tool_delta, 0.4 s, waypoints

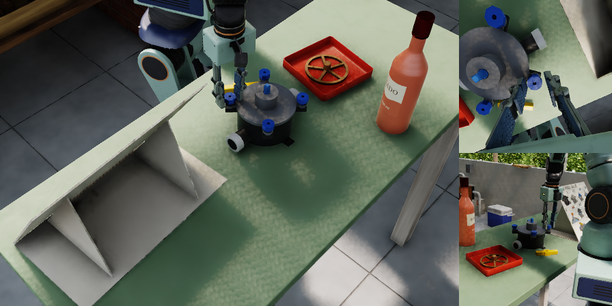R -3 887 918, 0 100 -1, -85 -1 -52, 36. Camera 992, 0 77 64, 100 0 0

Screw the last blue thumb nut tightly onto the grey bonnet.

R501500500500500396500
